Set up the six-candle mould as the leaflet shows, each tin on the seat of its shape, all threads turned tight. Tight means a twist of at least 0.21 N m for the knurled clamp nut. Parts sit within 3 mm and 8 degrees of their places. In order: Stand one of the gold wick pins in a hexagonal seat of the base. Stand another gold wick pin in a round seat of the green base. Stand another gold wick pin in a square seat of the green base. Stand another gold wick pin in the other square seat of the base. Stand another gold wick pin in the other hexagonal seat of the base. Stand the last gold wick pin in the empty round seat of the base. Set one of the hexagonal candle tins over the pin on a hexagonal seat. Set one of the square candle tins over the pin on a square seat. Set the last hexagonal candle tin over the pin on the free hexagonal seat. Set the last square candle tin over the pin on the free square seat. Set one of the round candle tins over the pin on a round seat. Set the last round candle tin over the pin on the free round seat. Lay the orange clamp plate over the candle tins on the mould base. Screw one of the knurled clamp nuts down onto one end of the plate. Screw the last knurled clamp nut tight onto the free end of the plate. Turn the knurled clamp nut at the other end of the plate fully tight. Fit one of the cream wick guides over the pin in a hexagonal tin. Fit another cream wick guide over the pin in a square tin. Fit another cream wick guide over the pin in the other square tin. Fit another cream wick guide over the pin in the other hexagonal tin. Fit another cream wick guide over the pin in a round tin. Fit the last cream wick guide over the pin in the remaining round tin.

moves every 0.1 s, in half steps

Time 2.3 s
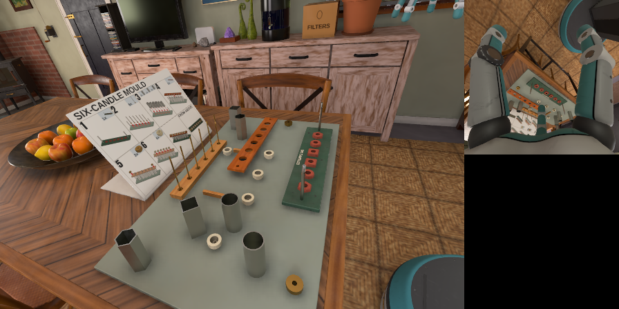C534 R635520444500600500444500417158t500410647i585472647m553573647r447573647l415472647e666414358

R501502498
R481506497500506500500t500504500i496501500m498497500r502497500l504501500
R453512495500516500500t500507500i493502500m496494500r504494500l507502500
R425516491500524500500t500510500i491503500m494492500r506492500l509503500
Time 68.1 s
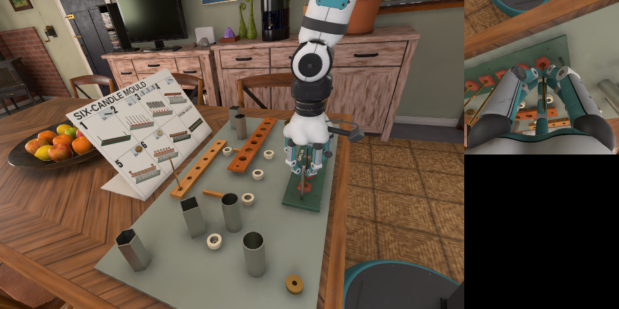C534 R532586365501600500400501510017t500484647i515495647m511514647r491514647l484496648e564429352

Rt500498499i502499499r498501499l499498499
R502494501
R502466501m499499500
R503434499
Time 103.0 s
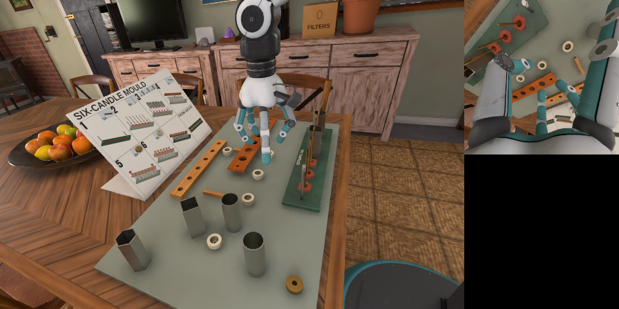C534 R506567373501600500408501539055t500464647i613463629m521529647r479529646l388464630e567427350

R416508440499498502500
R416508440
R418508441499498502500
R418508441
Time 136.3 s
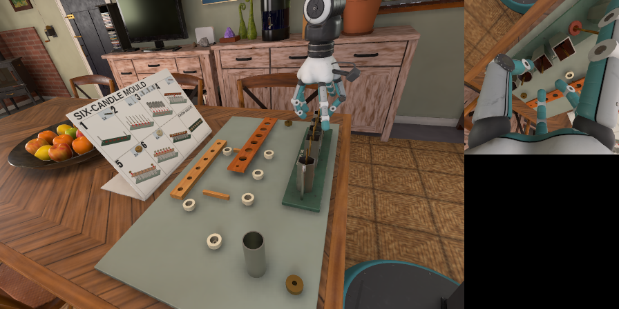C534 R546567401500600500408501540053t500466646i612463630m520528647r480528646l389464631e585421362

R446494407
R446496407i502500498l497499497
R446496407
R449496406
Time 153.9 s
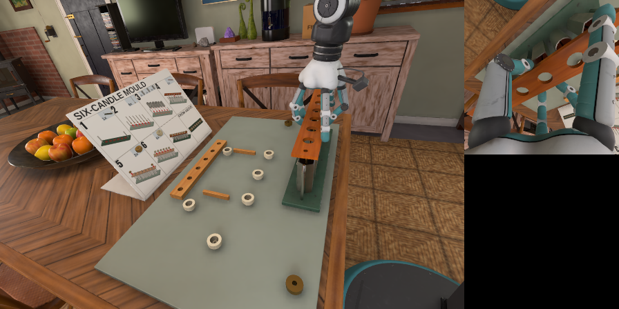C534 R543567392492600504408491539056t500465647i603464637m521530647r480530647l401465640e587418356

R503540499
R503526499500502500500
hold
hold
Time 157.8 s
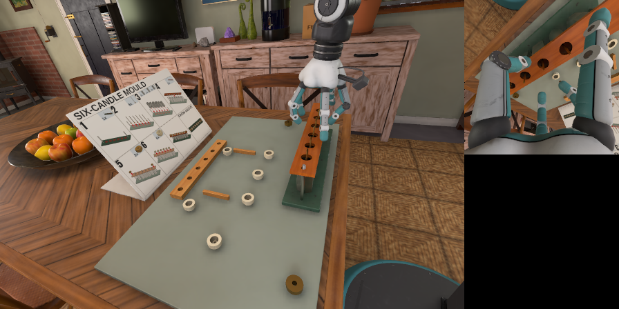C534 R543565392491600503409490540068t500459646i601466639m524535647r476534646l397465637e588418355

Ri509499493m500499500r499500501l492499494
R502502501i506499495l493499494
Ri504499497l493499494
Ri507498494l497500498
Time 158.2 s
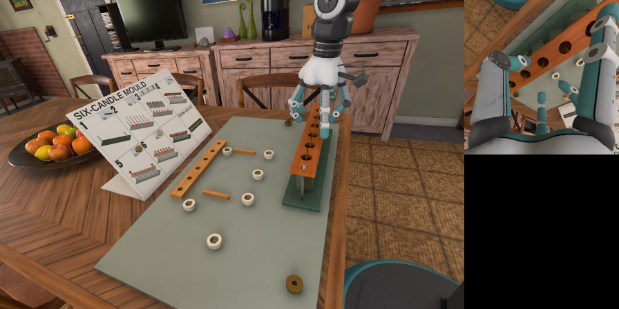C534 R543565392491600503409491540068t500458647i606465635m524534646r475534647l392464633e589417355

Rt500493502i503499497m504506502r496505502l501501501
Rt500481504i492503506m513518504r487518504l510503507
Rt500462503i481506513m521529503r479529502l518506512
Rt500463499i478507513m523531498r477531498l520507511
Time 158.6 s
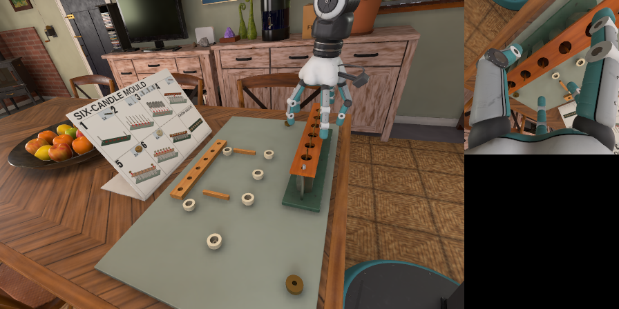C534 R543565392491600503409491540123t500429651i598468640m540556651r460556651l403469641e589417355

Rt500473496m517523496r484523496
Rt500487496i491503504m509512496r491512496l508502503
hold
hold
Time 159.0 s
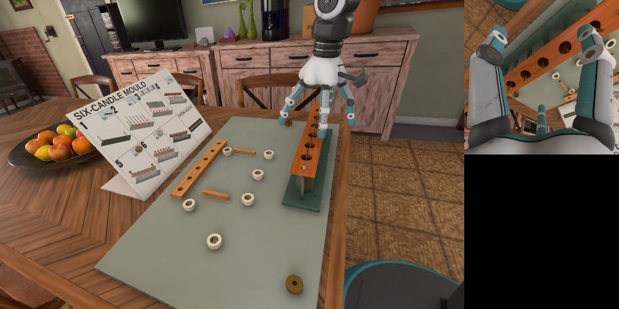C534 R543565392491600503409491540158t500410647i586472646m552572647r447572647l414472646e589417355

hold
R501472510t500504500i498501500m499499500r501499500l503501501
R501446528501502498500t500508500i495502500m497496500r503496500l506502500
R500460562499504497500t500511500i492503500m495493500r505493500l509503500
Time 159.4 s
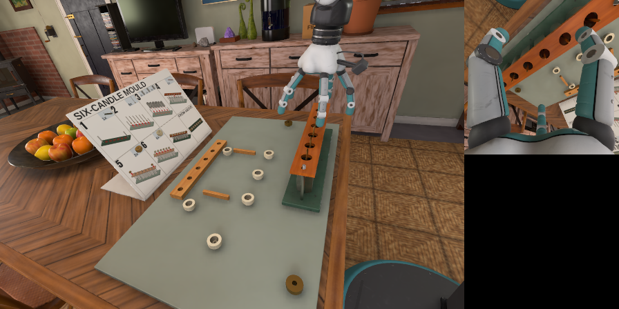C534 R542557396492600504409491541155t500416647i582473647m550570647r449570647l419473647e593415352

R498492590497506496500t500510500i491503500m494492500r506492500l510504500
R494514606497508496500t500508500i490503500m494492500r506492500l510504500
R495522609499508497500t500506500i490503500m494492500r506492500l510503500
R497526605500508496500t500504500i490503500m494491500r506491500l510503500
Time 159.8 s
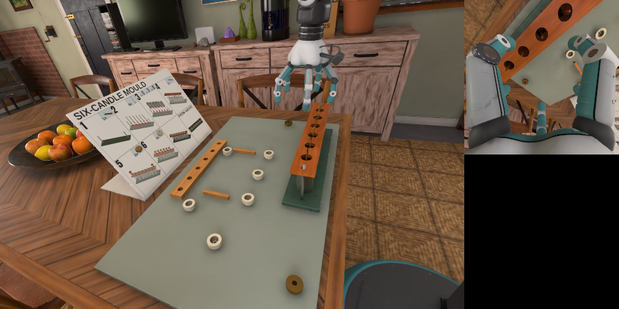C534 R541560419495600502411495546131t500427647i570477647m543559647r457559647l431478647e588421364

R498526604500508496500t500505500i489503500m494491500r507491500l511503500
R498526604499508497500t500506500i489504500m494491500r507491500l511504500
R497526605499508497500t500507500i489504500m493491500r507491500l511504500
R498530604499508497500t500508500i489504500m493491500r507491500l511504500
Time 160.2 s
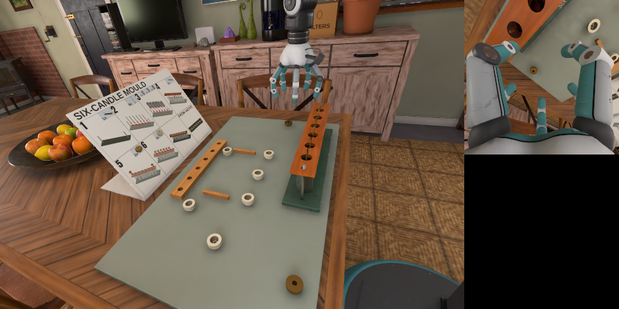C534 R540565439498600500414498551111t500433647i558481647m536550647r464550647l442481647e583431379

R496536598499508497500t500508500i489503500m493491500r507491500l511504500
R498552579501506498500t500508500i489503500m493491500r507490500l511503500
R499566556501504498500t500508500i489504500m493490500r507490500l511503500
R501576532t500509500i489504500m493490500r507490500l511503500
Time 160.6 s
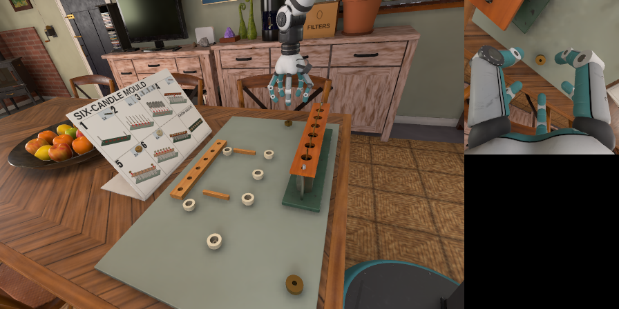C534 R539578457500600499416500555083t500444647i544486647m527538647r473537647l457486647e579445393

R501580514503502499500t500510500i489504500m493490500r507490500l512504500
R501576503t500510500i489504500m493490500r507490500l512504500
R499564497t500511500i489504500m493490500r507490500l511504500
R500538496t500511500i494502500m497495500r503495500l505502500
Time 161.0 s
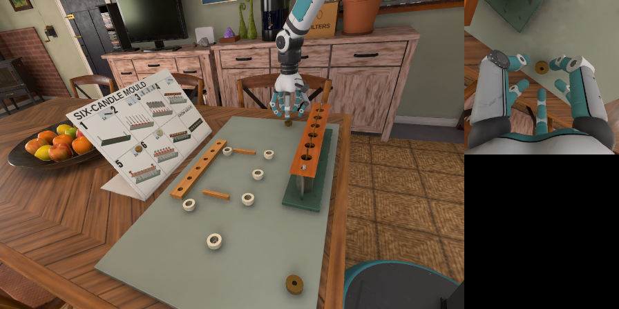C534 R539592459500600500417500555059t500455647i533490647m520528647r480527647l469490647e576456399

Rt500511500i495501500m497496500r503496500l504501500
Rt500511500
Rt500506500
Rt500502499i498501499m499498499r501499499l502501499
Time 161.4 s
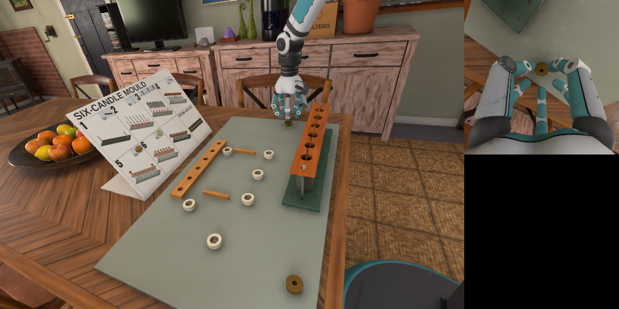C534 R539593458500600500417500555044t500468647i528491647m517524647r483523647l473491647e575457399

Rt500503500i499500500m500500499l500501500
hold
hold
Rt500501500
Rl500499500
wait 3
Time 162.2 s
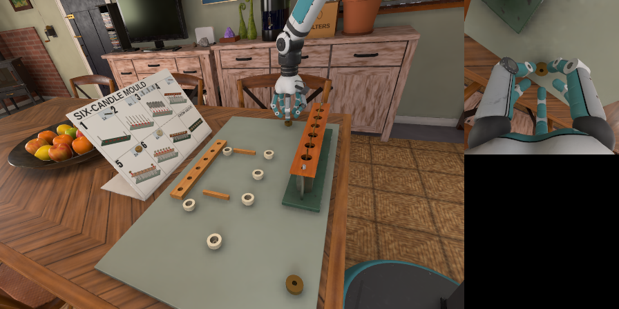C534 R539593458500600500417500555042t500471647i527491647m517524646r484523646l472491647e575457399

R501518498
R501536498t500503500i498501500m499499501r500499501l502501500
R501542498t500502499i498501499m499500500r499500500l501501499
R501538498t500505498i493503497m497495498r503495498l507502497
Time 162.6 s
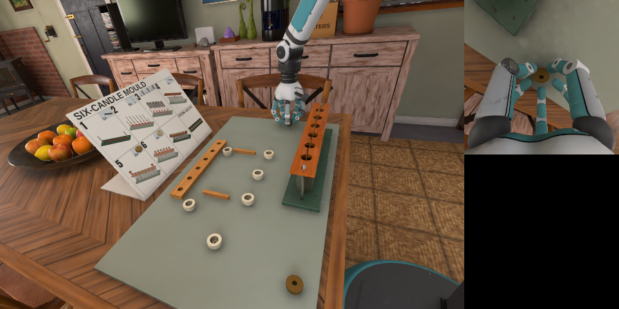C534 R539600458500600500417500555039t500473646i526491647m517523647r483522646l474491646e574461401

R501522498t500501500i498501500m499499500r501499500l501501500
Rt500502499i497501499m498497499r502498499l502501499
Rt500506498i492502497m495493497r505493497l507502497
Rt500500501i500500501m500500501r500500501l499500501
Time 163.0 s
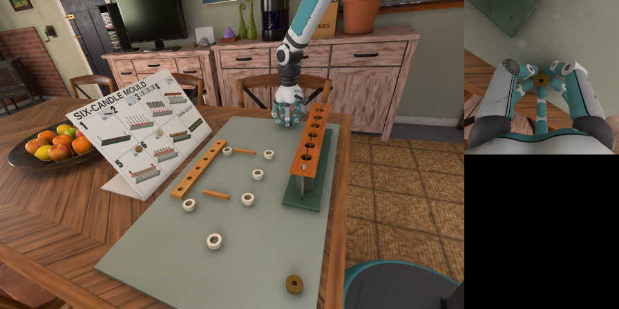C534 R539602458500600500417500555031t500477645i521493645m514520645r486519645l477493645e574463401

Rt500502502i499500502m499499502r501499502l501500502
Rt500498501i502499501m502502501r499502501l497499501
Rt500505498i493502497m496494497r505494497l507502498
Rt500511494i485505492m491487492r509487492l514505493
Rt500503501i498501501m499499501r501498501l501500501
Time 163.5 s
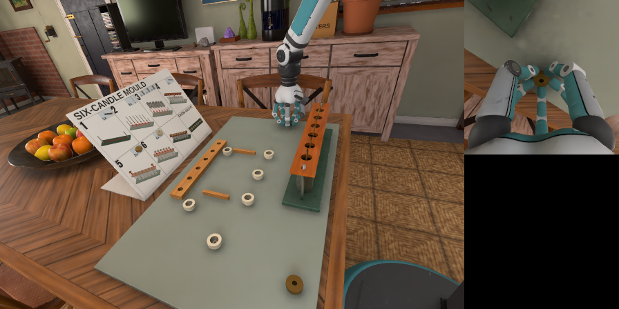C534 R539602458500600500417500555027t500478646i519493645m513517645r487517645l479493645e574463401

Rt500501500i499501500m500500501r501499500l501500500
Rt500505497i492503496m495494497r506493496l508502496
Rt500511493i485505490m490488491r510487490l516505491
Ri485505491m490488491r510486490
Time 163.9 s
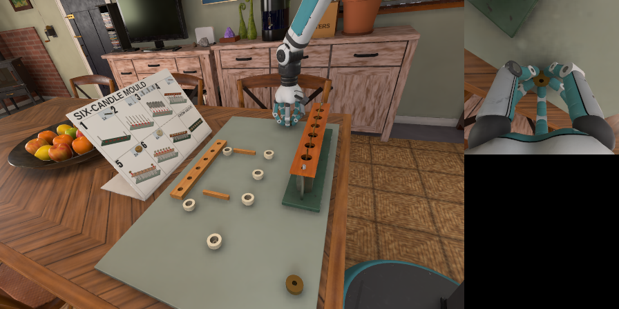C534 R539602458500600500417500555025t500480645i518494645m512516645r488517646l480494645e574463401

Rm491489492
hold
Rr510488492
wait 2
R505470496500490500500
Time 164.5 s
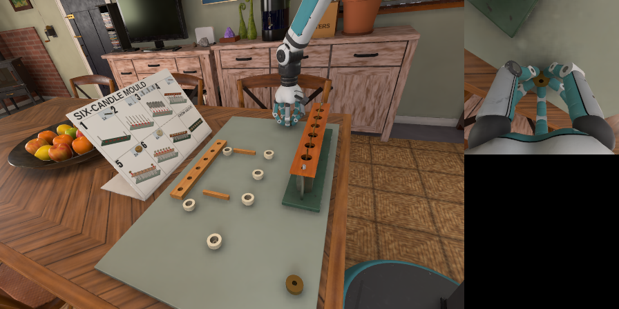C534 R539602458500600500417500555024t500480645i518494645m512516645r488516645l480494645e574463401

R509440491500474500500
R518428485500450500500
R525434475500430500500
R528442474500420500500
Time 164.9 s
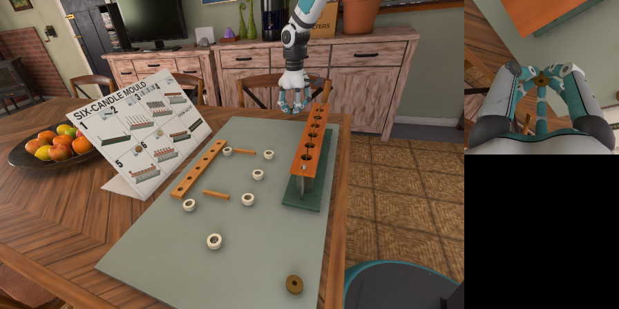C534 R543586454500600501401500516024t500480645i518494645m512516645r488516645l480494645e578450396

R529452472498418499500
R529456472498418499500
R528456474500418500500
R528456474500418500500
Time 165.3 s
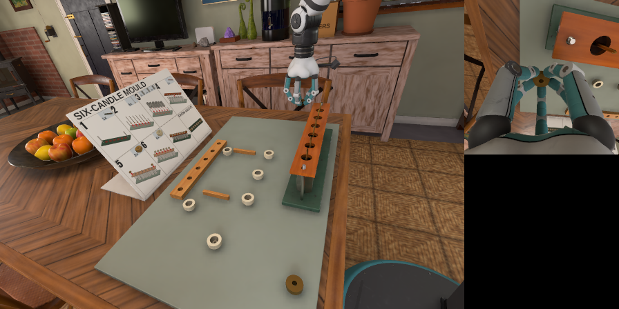C534 R549576449500600500410500456024t500480645i518494645m512516645r488516645l480494645e583440390

R529456472500418500500
R529456472500416500500
R528456474500416500500
R528456474498418499500
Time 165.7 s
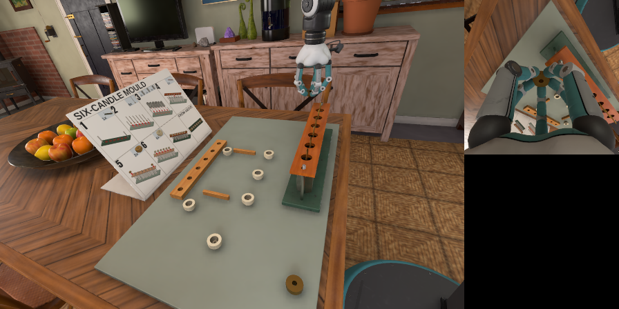C534 R555566443499600500453500411024t500480645i518494645m512516645r488516645l480494645e588431383

R529456472498418499500
R529460472500418500500
R528470474500420500500
R522498480500438500500i486504493m490490493l515503492
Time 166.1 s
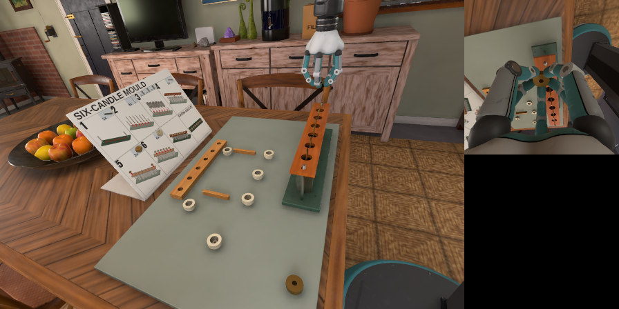C534 R561559438500600500511500401024t500480645i518494645m512516645r488516645l480494645e593424375

R514524487500458500500
R507524492500478500500
hold
R503500499
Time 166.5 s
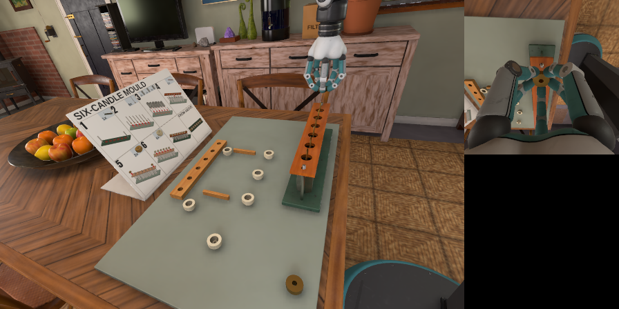C534 R562562436500600500525500403024t500480645i518494645m511516645r488516645l480494645e593425376

hold
hold
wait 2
R503520499t500509496i486504492r511488491l515504492
R503538499
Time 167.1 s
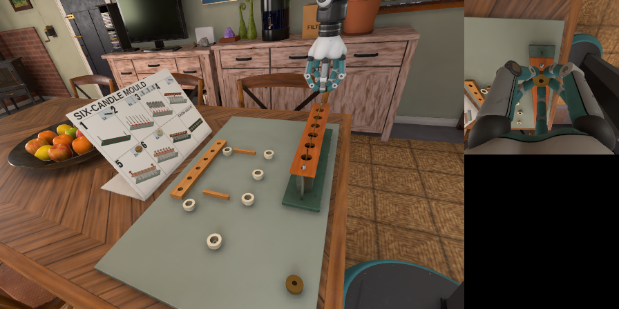C534 R563564437500600500525500403024t500480645i518494645m511516645r488516645l480494645e593426377

R503542499
R503534499
R504522497
R503514499
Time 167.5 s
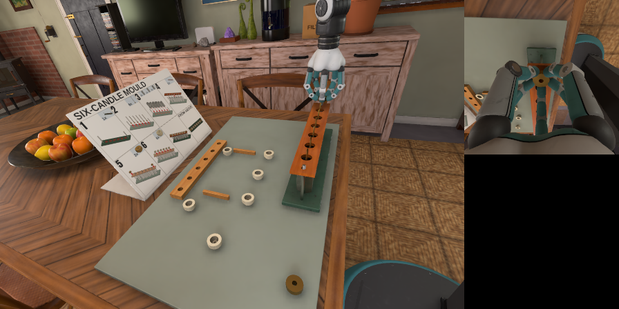C534 R563571437500600500525500403024t500480646i518494645m511516645r488516645l480494645e591429381

R501510498
R501508498
R501506498
hold
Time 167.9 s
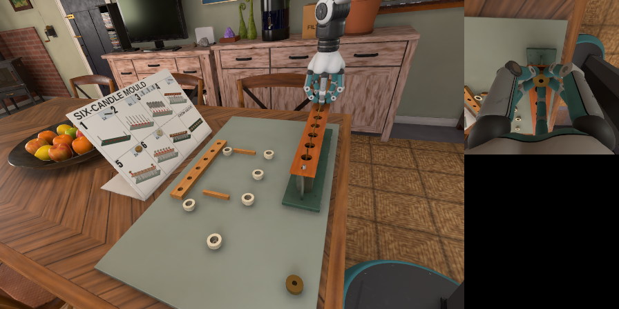C534 R563573436500600500525500403024t500480646i518494645m512516645r488516645l480494645e591430382

hold
R502502501500544500500
R502502501500588500500
R502500501500604500500
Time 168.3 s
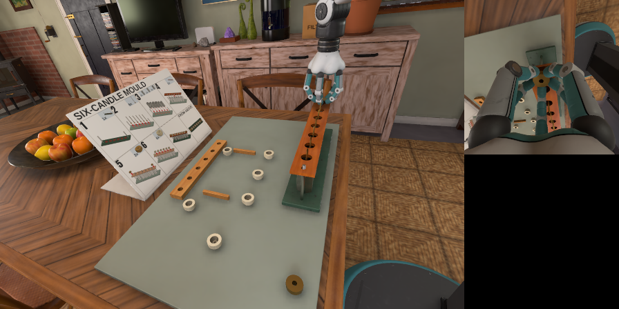C534 R563573436500600500493500400024t500480645i518494645m512516645r488517645l480494645e591430382

R502500501500606500500
R502500501500608500500
R502500501500608500500
R502500501500606500500
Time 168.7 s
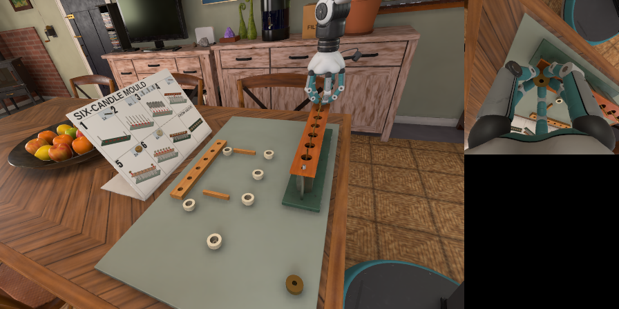C534 R563573436500600500430500428024t500480645i518494645m512516645r488517645l480494645e591430382

R502500501500606500500
R502500501500608500500
R502500501500608500500
R502500501500606500500
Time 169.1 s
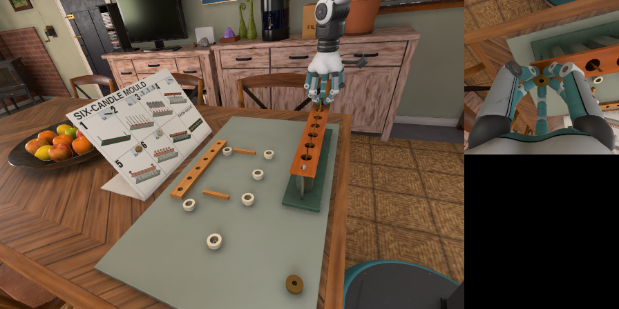C534 R563573436500600500400500510024t500480645i518494645m512516645r489517645l480494645e590430382

R504500502500606500500
R504500502500608500500m489490492r509487491l515503492
R504500502500608500500
R504500502500606500500
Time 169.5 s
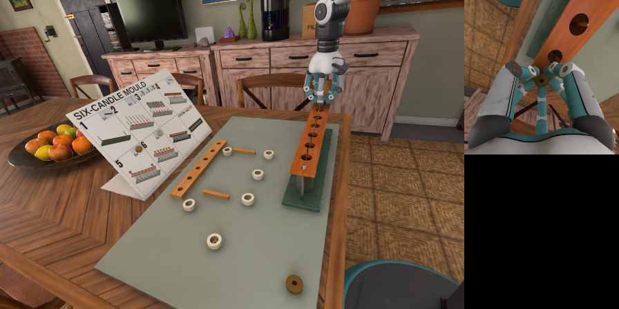C534 R562573436500600500438500578024t500480646i518493645m512516645r489517645l481494645e590430382

R504500502500606500500
R504500502500606500500
R504500500500606500500
R504500500500608500500i486506491m488491492r508488492l514503492
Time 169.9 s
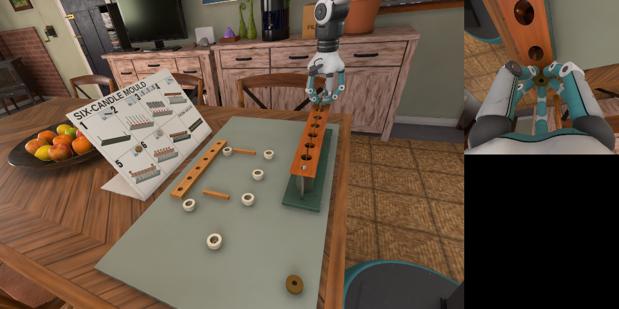C534 R562573436500600500512500599024t500480646i518493645m512516645r489516645l481494645e590430382

R504500500500608500500
R504500500500606500500
R504500500500606500500
R503500499501608498500
